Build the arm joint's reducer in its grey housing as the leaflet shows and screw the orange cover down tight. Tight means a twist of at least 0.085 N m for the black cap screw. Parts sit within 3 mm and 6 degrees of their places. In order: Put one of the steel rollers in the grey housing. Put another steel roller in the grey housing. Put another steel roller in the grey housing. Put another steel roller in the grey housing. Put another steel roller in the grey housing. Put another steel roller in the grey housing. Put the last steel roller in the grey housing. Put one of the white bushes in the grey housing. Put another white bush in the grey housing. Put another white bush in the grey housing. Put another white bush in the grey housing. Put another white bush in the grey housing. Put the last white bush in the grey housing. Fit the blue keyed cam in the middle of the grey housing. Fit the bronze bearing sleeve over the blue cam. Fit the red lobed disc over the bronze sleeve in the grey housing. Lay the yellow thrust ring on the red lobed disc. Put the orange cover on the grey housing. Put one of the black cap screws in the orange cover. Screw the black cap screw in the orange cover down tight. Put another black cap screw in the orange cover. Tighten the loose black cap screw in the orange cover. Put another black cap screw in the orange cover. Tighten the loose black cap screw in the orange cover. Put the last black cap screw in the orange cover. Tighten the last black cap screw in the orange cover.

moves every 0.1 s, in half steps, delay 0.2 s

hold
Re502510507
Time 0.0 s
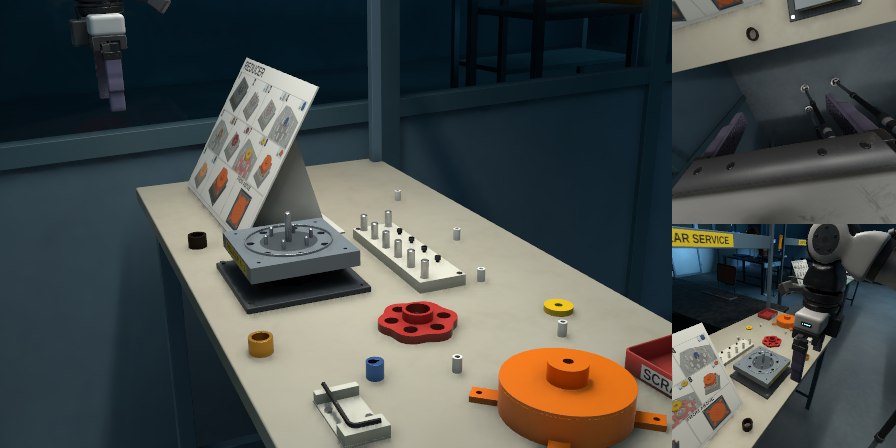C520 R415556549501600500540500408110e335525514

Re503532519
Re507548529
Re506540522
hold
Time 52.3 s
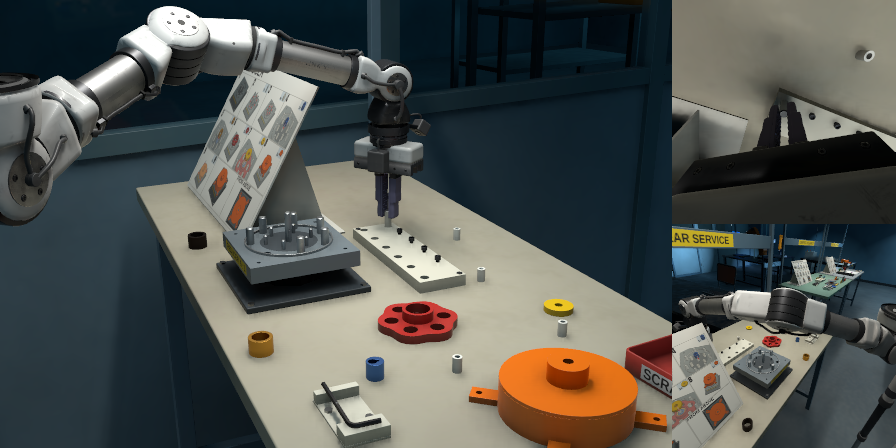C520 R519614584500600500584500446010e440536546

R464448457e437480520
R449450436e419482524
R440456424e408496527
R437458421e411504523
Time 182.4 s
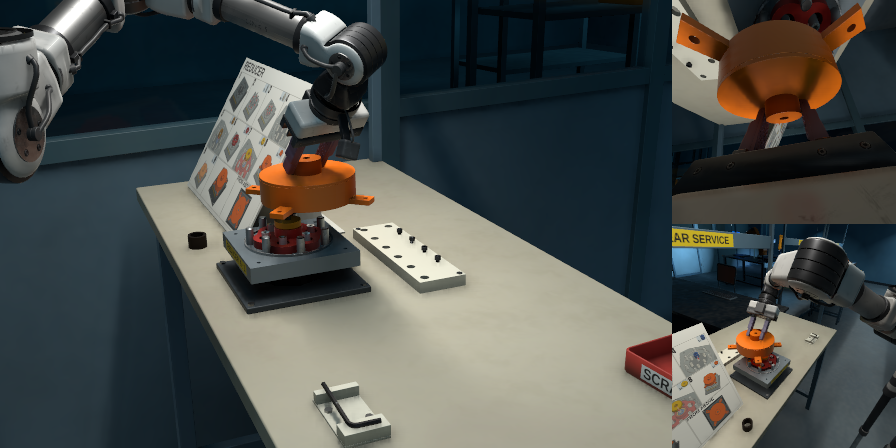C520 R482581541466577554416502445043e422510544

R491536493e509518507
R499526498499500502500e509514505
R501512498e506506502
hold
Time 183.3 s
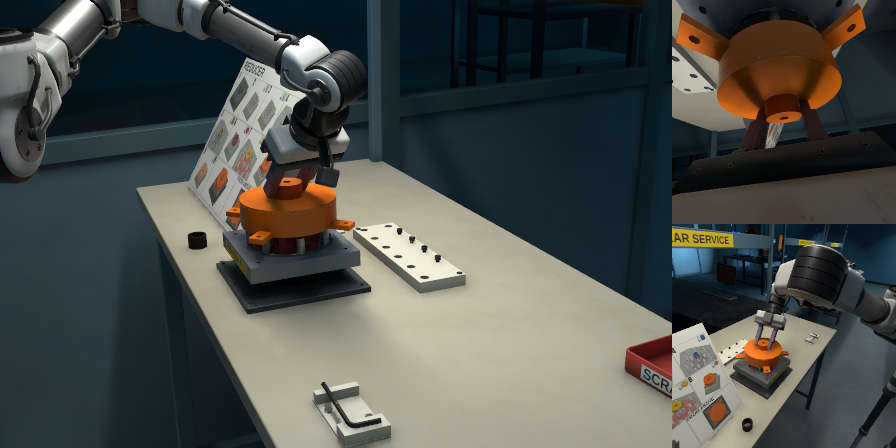C520 R478589539465577554417501445043e423513545

R498508499
R500508500
R501510498
R500510500
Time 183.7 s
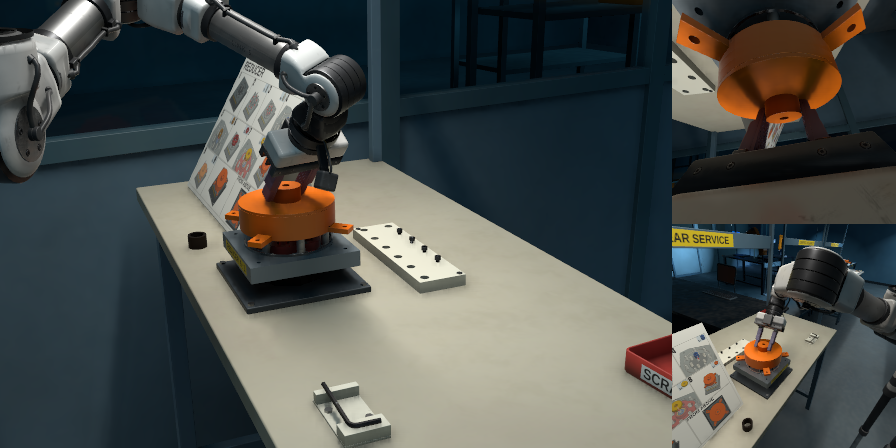C520 R478590539465577554417501445043e423514545

R501510498
R501510498
R501510498
R500510500
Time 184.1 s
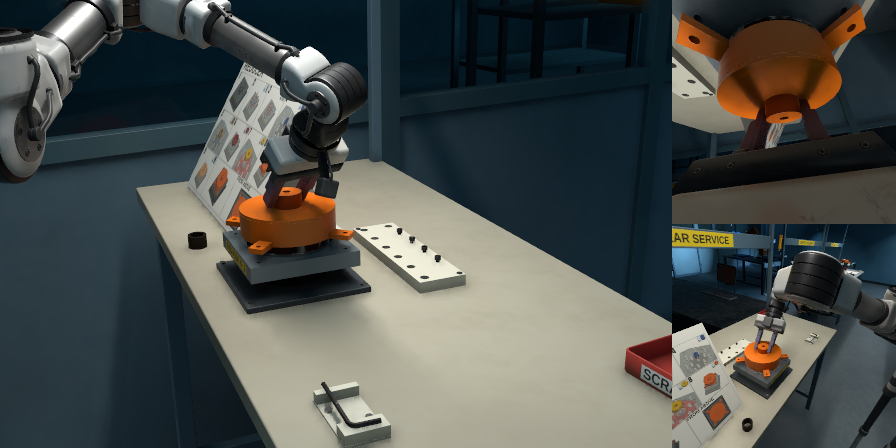C520 R478593539465577554417501445043e423516546

R500508500
R500508500
R501508498
R501506498
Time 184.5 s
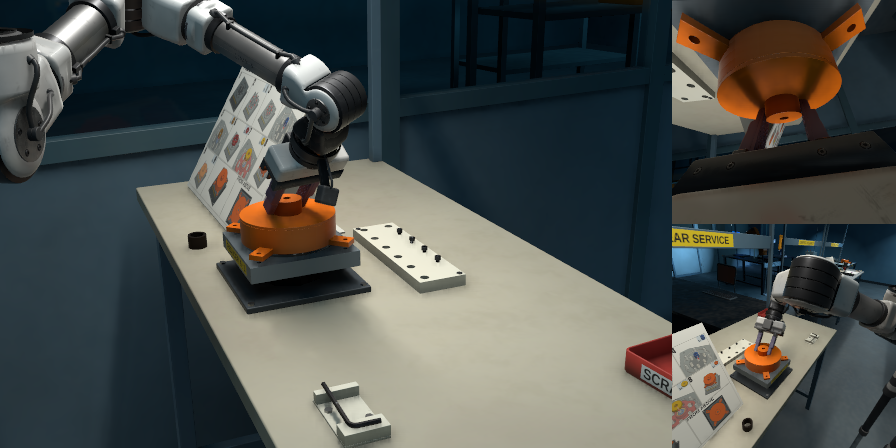C520 R478595539465577554417501445043e424517546

hold
hold
R498498499500502500500
hold
hold
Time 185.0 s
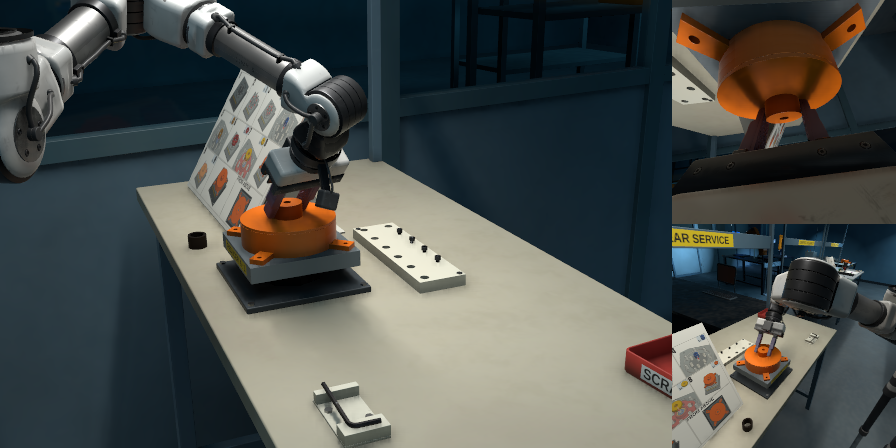C520 R478597539465577554417501445043e424518547

hold
R500500500500500500510
R500500500500500500506
hold
hold
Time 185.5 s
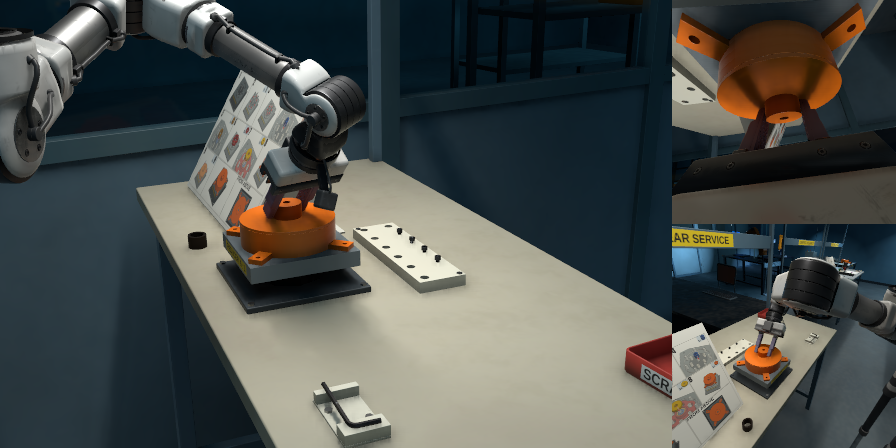C520 R478597539465577554416501445043e424518547

R500498500
R500486500
R500472500
R500462500e489474493
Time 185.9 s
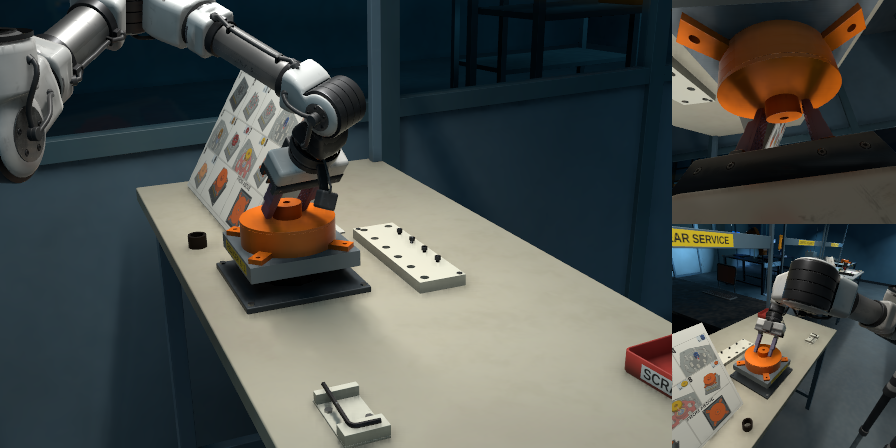C520 R478597539465577554416501445049e424518547

R502460501e490472491
R515462504499500498500e498480491
R535468510497498497500e508490494
R560486516490496491500e519508499
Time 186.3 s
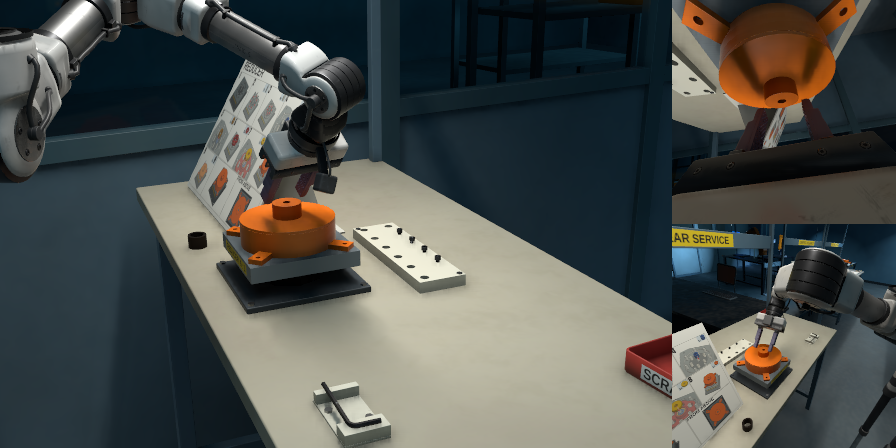C520 R478590539466577554416501445049e422514545

R576506519481494485500e519526505
R584520519477492479500e518540511
R582526518475492479500e518544511
R579532515475492479500e520548512
